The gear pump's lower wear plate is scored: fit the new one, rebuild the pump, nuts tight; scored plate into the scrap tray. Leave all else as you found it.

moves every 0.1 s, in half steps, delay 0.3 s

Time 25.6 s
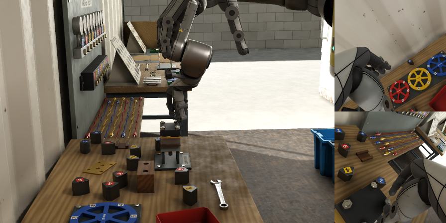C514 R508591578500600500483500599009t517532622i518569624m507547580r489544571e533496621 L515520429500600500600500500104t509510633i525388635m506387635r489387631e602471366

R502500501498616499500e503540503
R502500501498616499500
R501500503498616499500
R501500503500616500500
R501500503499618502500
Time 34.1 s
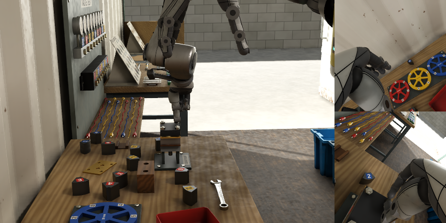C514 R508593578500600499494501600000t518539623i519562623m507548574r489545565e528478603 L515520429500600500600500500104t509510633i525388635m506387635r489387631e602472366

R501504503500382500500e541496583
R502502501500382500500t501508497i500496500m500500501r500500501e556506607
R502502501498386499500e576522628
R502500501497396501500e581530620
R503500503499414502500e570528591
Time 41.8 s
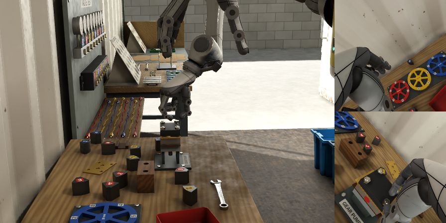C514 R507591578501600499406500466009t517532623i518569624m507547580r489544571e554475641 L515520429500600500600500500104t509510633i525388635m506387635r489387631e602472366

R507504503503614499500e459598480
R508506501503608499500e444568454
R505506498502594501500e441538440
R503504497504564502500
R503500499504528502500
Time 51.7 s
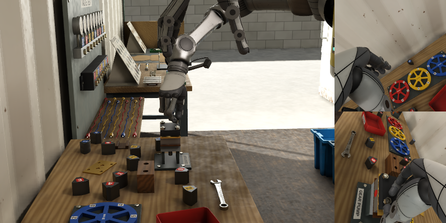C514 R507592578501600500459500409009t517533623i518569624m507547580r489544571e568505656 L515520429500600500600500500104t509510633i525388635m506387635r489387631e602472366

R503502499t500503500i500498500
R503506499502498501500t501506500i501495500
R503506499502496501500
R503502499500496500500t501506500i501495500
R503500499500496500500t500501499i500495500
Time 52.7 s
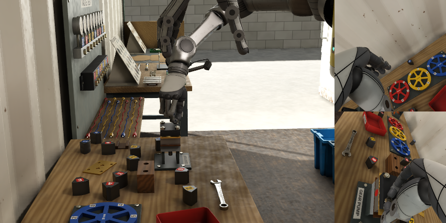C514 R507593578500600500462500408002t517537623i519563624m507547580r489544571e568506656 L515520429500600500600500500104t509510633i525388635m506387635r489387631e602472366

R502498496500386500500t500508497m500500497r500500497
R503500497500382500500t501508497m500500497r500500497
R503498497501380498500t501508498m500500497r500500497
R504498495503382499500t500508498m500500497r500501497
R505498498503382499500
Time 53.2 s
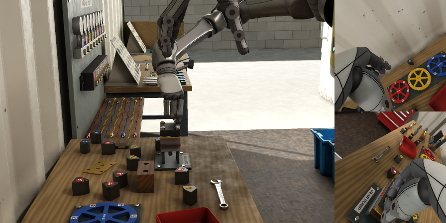C514 R507594578499600500535500406000t518539622i520563623m507547575r489544566e556516647 L515520429500600500600500500104t509510633i525388635m506387635r489387631e602472366

R505498498504382500500t501509497m500500497r500501497
R504498500504382502500e439480424
R504498500504382502500
R506498502504380500500t501509497m500501498r500502499
R506500502504380500500
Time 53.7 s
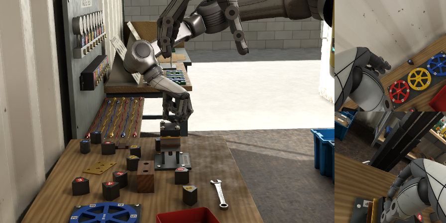C514 R507594577500600498599500486000t518539622i520563623m507547570r489545562e539514629 L515520429500600500600500500104t509510633i525388635m506387635r489387631e602472366

R504500502502380501500
R503498503502382501500e484458476
R503498503501382503500
R503498503501380503500
R500500504501380503500
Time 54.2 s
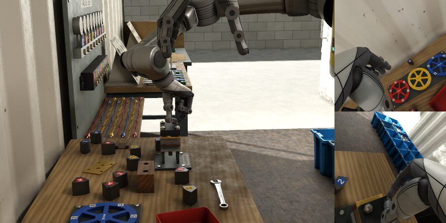C514 R508594577501600499568500573000t518539622i520563623m507548568r489547560e533508620 L515520429500600500600500500104t509510633i525388635m506387635r489387631e602472366

R500500504502382501500e513448521
R500498504502382501500
R500498504499382502500
R498498504499382502500
R499498502500388500500
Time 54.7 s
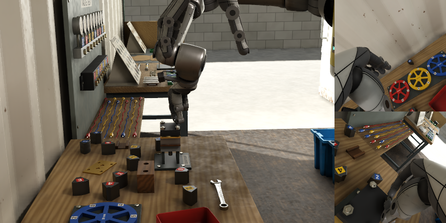C514 R508594578501600500468500595000t518540622i520564623m507548568r489547560e534496621 L515520429500600500600500500104t509510633i525388635m506387635r489387631e602471366

R501496503500414500500
R501494503497442501500e536474533
R500488500497464501500
R500484500498478499500
R502478501500488500500
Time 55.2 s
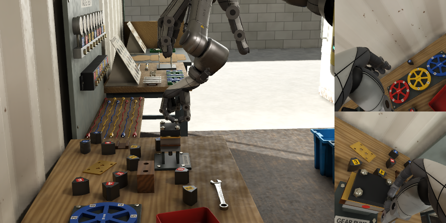C514 R508593578500600502403500525000t518539622i520563623m507548568r489547560e545485635 L515520429500600500600500500104t509510633i525388635m506387635r489387631e602471366

R504480502500494500500
R502486501
R502496501498500499500
hold
hold
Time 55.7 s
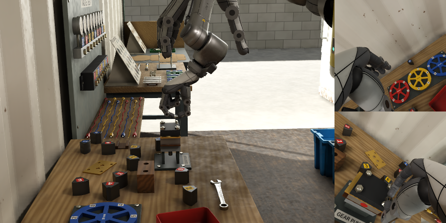C514 R508589578500600501400500504000t518539622i520563623m507548568r489547560e550479638 L515520429500600500600500500104t509510633i525388635m506387635r489387631e602472366

hold
hold
R503498503
hold
hold
hold
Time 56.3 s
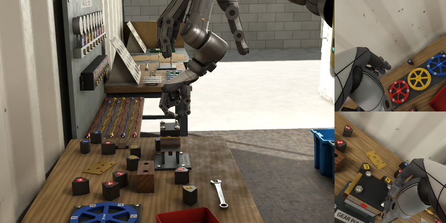C514 R507589578500600500400500504000t518539622i520563623m507548568r489547560e550479639 L515520429500600500600500500104t509510633i525388635m506387635r489387631e602472366

R506498501500520500500
R512498498500546500500
R518500494500576500500e451528453
R518500493502598501500e436534436
R521500492502610501500e437544429
R524500491503616499500e446550438
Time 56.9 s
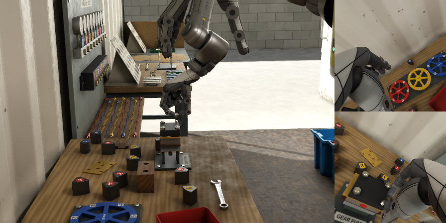C514 R509589578501600500402501519000t518539622i520563623m507548568r489547560e548481637 L515520429500600500600500500104t509510633i525388635m506387635r489387631e602472366

R525500491501618498500e457552442
R525498493501618498500
R525500493501618498500
R522500494500616500500
R520502493500618500500
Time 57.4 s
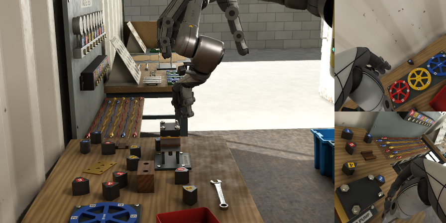C514 R513589576500600500461501592000t518539622i520563623m507548568r489547560e535491622 L515520429500600500600500500104t509510633i525388635m506387635r489387631e602472366

R520502493500618500500
R522504494499618497500
R521504496498616499500e524534536
R520506498498616499500e532526546
R519506497498618499500
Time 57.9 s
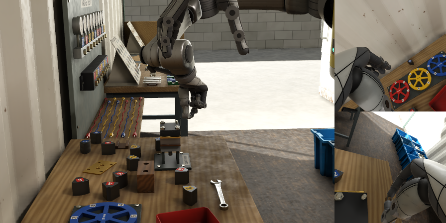C514 R519589573500600500569500572000t518539622i520563623m507548568r489547560e535506623 L515520429500600500600500500104t509510633i525388635m506387635r489387631e602472366

R520508498497620501500
R520510498499618502500
R520512498497618501500
R520516498497618501500
R520522498497618501500
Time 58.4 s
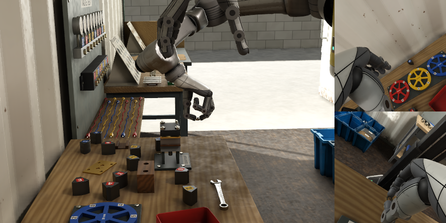C514 R524591572500600500599500486000t518539622i520563623m507548568r489547560e544511635 L515520429500600500600500500104t509510633i525388635m506387635r489387631e602471366

R520532498497614501500
R518558499497598501500e562510542
R513584499497576503500e537528520
R509600499497544503500e514550502
R504598500
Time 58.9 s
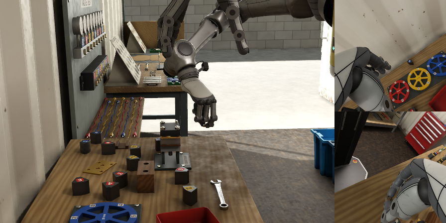C514 R529598571500600501529501404000t518539622i520563623m507548568r489547560e567513655 L515520429500600500600500500104t509510633i525388635m506387635r489387631e602472366

R502578501499504502500
R502550501
R504522500
R504506500
hold
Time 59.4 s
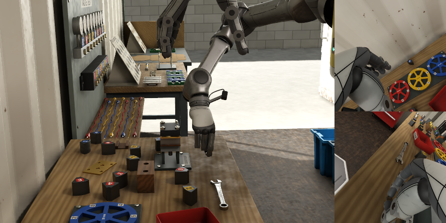C514 R530621571500600500502500400000t518539622i520563623m507548568r489547560e568525654 L515520429500600500600500500104t509510633i525388635m506387635r489387631e602472366

hold
hold
hold
R500498500
hold
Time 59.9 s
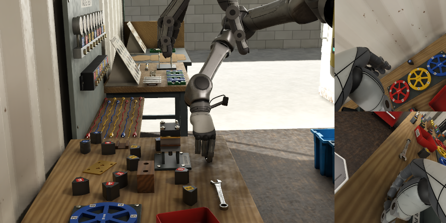C514 R531623571499600500502500400000t518539622i520563623m507548568r489547560e568526654 L515520429500600500600500500104t509510633i525388635m506387635r489387631e602472366

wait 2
Rt501504499i500496499
Rt500501500i500499500
Rt500499500i500501500
hold
Rt500499499i500501499
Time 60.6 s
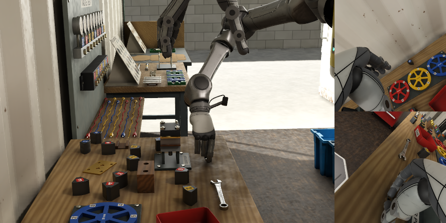C514 R530623571499600500502500400001t518539623i519564624m507548568r489547560e568526654 L515520429500600500600500500104t509510633i525388635m506387635r489387631e602472366

hold
Rt500496500i500504500
hold
Rt499496500m500499503r500499503
Ri499500500m500499506r500498506
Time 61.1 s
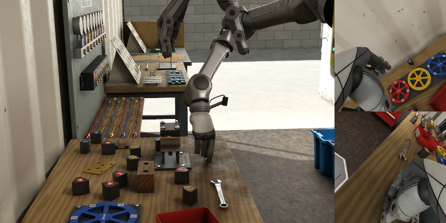C514 R530623571499600500502500400004t517537622i519566623m507548568r489547560e568526654 L515520429500600500600500500104t509510633i525388635m506387635r489387631e602472366

R500486500m500500506r500497507
R500466500m500500507r500498507
R500438500m500500506
R500410500r500500503
R500392500500502500500m500500502
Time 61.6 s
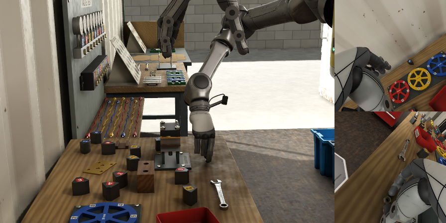C514 R530621571499600500502500400009t517533622i519569623m507547574r489544567e568525654 L515520429500600500600500500104t509510633i525388635m506387635r489387631e602472366

R498384499500508500500
R488402497501526498500m500500501
R473438493499552497500
R463468491498570499500e481432488
R468484493500562500500e466426477
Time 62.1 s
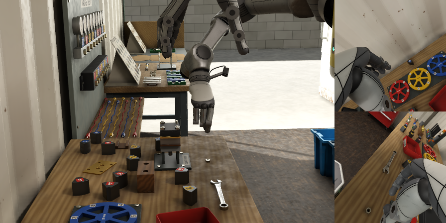C514 R529596570499600500497500400009t517533622i518569623m507547579r489544571e570509657 L515520429500600500600500500104t509510633i525388635m506387635r489387631e602472366

R480490496500540500500e467440475
R493500486498522499500e455444463
R497502488498518499500e430408431
R499494493498516499500e427392416
R496490498499516497500e448414428
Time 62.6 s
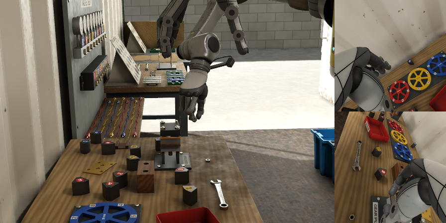C514 R522590568500600500451500413009t517533622i518569623m507547580r489544571e564489652 L515520429500600500600500500104t509510633i525388635m506387635r489387631e602472366

R491494501502518501500e471458457
R487498505503520503500e498500499
R491504511504520502500e511524520
R495506511502520501500e505518513
R494504504502518501500e496508500
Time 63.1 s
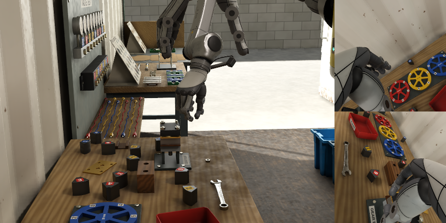C514 R519588566500600499438499422009t517533622i518569623m507547580r489544571e553472639 L515520428500600500600500500104t509510633i525388635m506387635r489387631e602472366

R493502497500518500500
R488500493500528500500e487506490
R468498488499564502500e471514477
R451498488499596502500e458536471
R445500487499610502500e452564471
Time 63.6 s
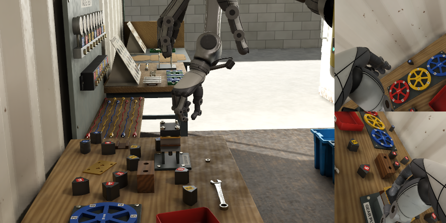C514 R516590568500600501426501433009t517533622i518569623m507547580r489544571e553474640 L515520429500600500600500500104t509510633i525388635m506387635r489387631e602472366

R446500488502612501500e449584467
R449500487502608501500e440570442
R455504487502592501500e440544426
R470512489501562503500e454530435
R486518492501534503500
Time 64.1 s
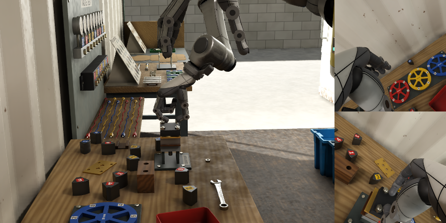C514 R502590564501600500403501523009t517533622i518569623m507547580r489544571e541488630 L515520429500600500600500500104t509510633i525388635m506387635r489387631e602472366

R496512498501514503500
hold
hold
hold
Rt501502500i500498500
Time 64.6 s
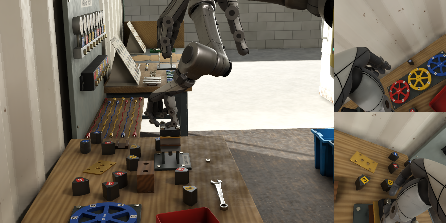C514 R497593563500600500414500552009t517533622i518569623m507547580r489544571e534492622 L515520429500600500600500500104t509510633i525388635m506387635r489387631e602472366

R501500498497498501500t501505500i500496500
R502500501497496501500
R503498503500496500500t501505500i500496500
R503498503500496500500t501505500i501496500
R502498501500494500500i501496500
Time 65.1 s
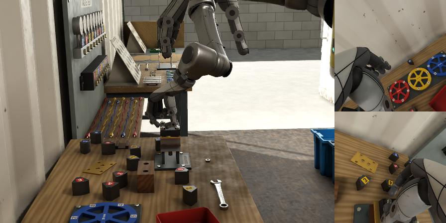C514 R497593562500600500414500551004t517536622i519566623m507547580r489544571e534493622 L515520429500600500600500500104t509510633i525388635m506387635r489387631e602472366

R502500501500492500500t501505500i501496500
R501500503500486500500i499500500
R501502503500468500500t500501500i500499500
R501502503500448500500t500504498i500495497m500500499r500500499e523492534
R500504504498424499500t500504498m500500498r500500498
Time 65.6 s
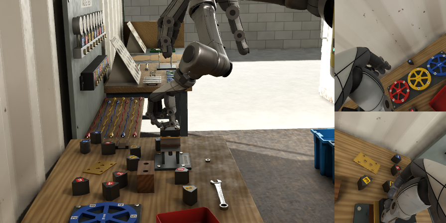C514 R497593562500600500410500544000t518541622i519562624m507547580r489544571e535492624 L515520429500600500600500500104t509510633i525388635m506387635r489387631e602472366

R500504504498404499500t500505499m500500497e546486559
R500504504497390501500t500506499i501494498r500500498e547484553
R498504504499384502500t500507498i501493497m500500498r500500498
R498504504500382500500t501508498m500500498r500501498
R497504503498382499500t501509497i502492496m500501498r500501498
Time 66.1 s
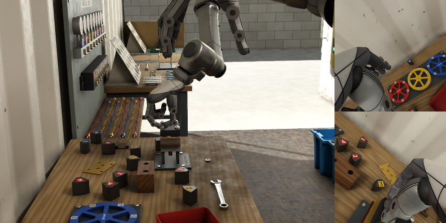C514 R497593562500600500403500474000t518541622i519562624m507547577r489544569e545488635 L516520429500600500600500500104t509510633i525388635m506387635r489387631e602472366

R497504503498382499500
R497504501500382500500t501511497i502491496m499500498r500500499e465506461
R497504501500382500500
R498504499500382500500t501512496i501489494r500500499e449534441
R499504497500382500500t501512496i501488494m500500499r500500498e447552436
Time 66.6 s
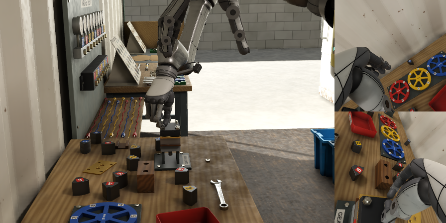C514 R497593562500600500476500403000t518540621i520561624m507547575r489545566e544485634 L515520429500600500600500500104t509510633i525388635m506387635r489387631e601472366

R499504497501382498500t501513495i502487493
R499504497501382498500t502514495m500501499
R499504497503382499500t501514495i503486492m500501499r500501499
R500504496502382501500t501515495i503485492m500500498
R502504496502382501500t501516494i503484491e463518408
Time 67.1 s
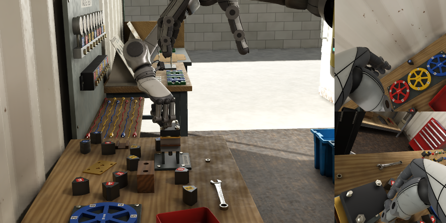C514 R497593562500600500565500424000t518541621i519562624m507547573r489545564e535492622 L515520429500600500600500500104t509510633i525388635m506387635r489387631e602472366

R502504496502382501500t502516494i503483491r500500499
R502504496502380501500t502517493i504482490
R502504496500382500500t502518493m500501499
R503504497501382498500t502518492i504481489r500501499
R503504497503380499500t502519492i504480488m500501499
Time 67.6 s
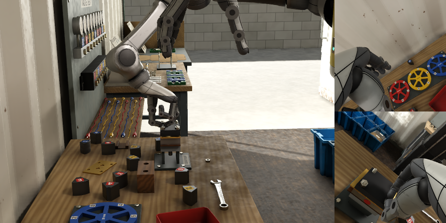C514 R497593563499600500595501530000t518542622i519562624m507547571r489545563e524493597 L515520429500600500600500500104t509510633i525388635m506387635r489387631e602472366

R503504497502380501500t502520491m500500499e500452454
R504504500500382500500t502520491i504479487r500500499
R504504502499382497500t502521490i504478486m500500499e507462494
R504504502501382498500t502521490m500500499r500500499e509472515
R504504502500382500500t502521490
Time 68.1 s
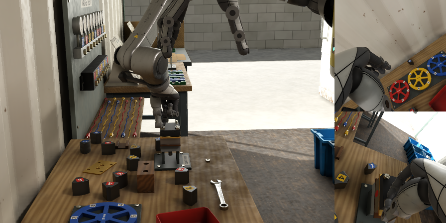C514 R497593562499600500530500596000t518542622i520562624m507548569r489546562e523484587 L515520429500600500600500500104t509510633i525388635m506387635r489387631e602472366

R504504502500380500500t502521490m500500499e514476543
R503504503500382500500t503521490
R503504503498382499500t502521490e524486576
R503504503501382498500t503522490r500500499e533498601
R501504503501382498500t503521490e546522631
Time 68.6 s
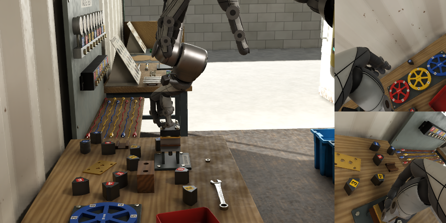C514 R497593562499600500431500572000t518542622i519562624m507548568r489546561e526474592 L515520429500600500600500500104t509510633i525388635m506387635r489387631e602472366

R501504503500390500500t502521490e554536634
R500504504499428502500t503522490e537530586
Rt503522490
Rt503521490
Rt502521490
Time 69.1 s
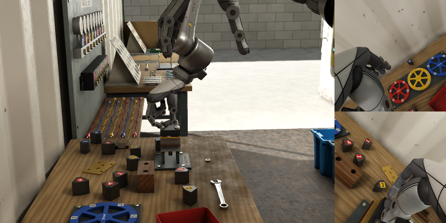C514 R497593562500600500403500477000t518542622i519562624m507548568r489546560e538476622 L515520429500600500600500500104t509510633i525388635m506387635r489387631e602472366

R501500503t503522490
Rt503522490
R501500503t502521490
Rt502521490
R504498502t502522490
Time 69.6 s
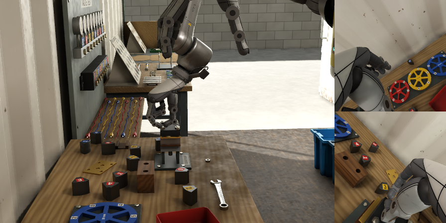C514 R497592562500600500403500475000t518542622i519562624m507548568r489546560e539476623 L515520429500600500600500500104t509510633i525388635m506387635r489387631e602472366

Rt502522490
Rt502521490
Rt502521490
Rt502521490
Rt502516493i504483490e494490484
R502500501t501510496i503488494m500501499r499501499e486474466
R502500501500498500500t500509496i502489494r500501500e483466449
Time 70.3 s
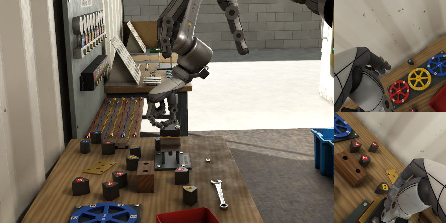C514 R497592562500600500403500475000t518542622i519562624m507548568r489546560e539476623 L515520429500600500600500500104t509510633i525388635m506387635r489387631e602472366

Rt501509497i502490495e482464445
R501502503500498500500t500504499i500496498
R498504504500496500500t500499500i500501500m500499501r500499500
hold
R500504504500502500500t500499500i500502500
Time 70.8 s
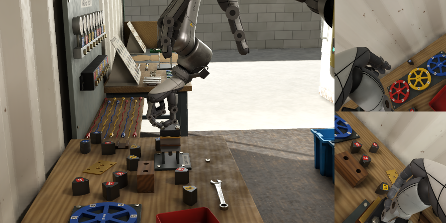C514 R497592562500600500403500474000t518542622i519562624m507549567r489547560e536470615 L515520429500600500600500500104t509510633i525388635m506387635r489387631e602472366

R500502504500508500500t500498500
R501498503500514500500t499497501i499503500
R501496503500534500500t499493501i499505500m500500502r500499502
R502494501502560501500t498490501i499505500m500499506r500499506
R504494500502586501500m500500506r500498508e472522458
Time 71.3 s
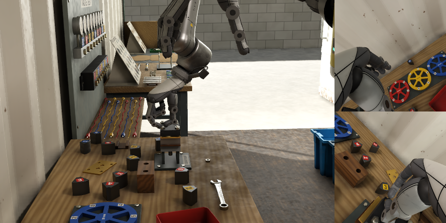C514 R497593563500600499403500476000t518541621i519564624m507548568r489546560e536469614 L515520429500600500600500500104t509510633i525388635m506387635r489387631e602472366

R504496500500606500500t500497500m500500507r500498507
R503498499500616500500m500500506r500499505e464536437
R503500499501618498500t500501500m500500502r500500503
R504500500503618499500t500501500m500500502r500500502
R504500502503618499500m500500502
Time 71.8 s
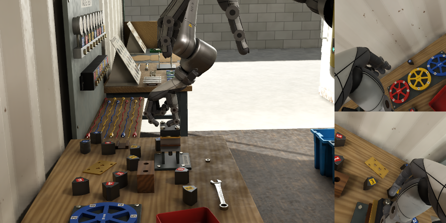C514 R497592563500600499410500545011t517531622i518569624m507548576r489544568e529475604 L515520429500600500600500500104t509510633i525388635m506387635r489387631e602472366

R504500500500616500500
R504500500500618500500m500500502e486556481
R502500501500618500500
R500498500498618499500
R500498500498616499500
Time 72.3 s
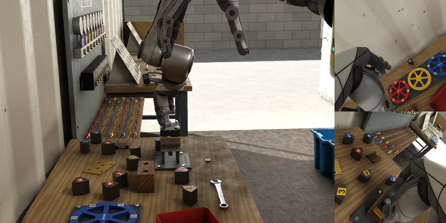C514 R497592562499600500485500599010t517532622i518569624m507547579r489544571e525485596 L515520429500600500600500500104t509510633i525388635m506387635r489387631e602472366

R501500503498616499500e504548526
R501500503498616499500
R499500502499618502500
R501500503499616502500
R500498504497616501500
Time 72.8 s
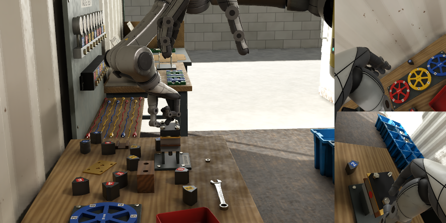C514 R497592562500600501585500552010t517532622i518569624m507547580r489544571e525500601 L515520429500600500600500500104t509510633i525388635m506387635r489387631e602472366

R499498506497618501500e536514583
R500500504497618501500
R500500504497618501500
R502498505497618503500
R502498505498618504500
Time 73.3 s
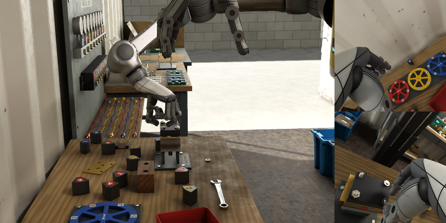C514 R497591562500600502587500450010t517532622i518569624m507547580r489544571e533505620 L515520429500600500600500500104t509510633i525388635m506387635r489387631e602472366

R501496503498618504500
R501498503497618503500e548458551
R501498503497618503500
R504498500499612502500
R504494495497602503500
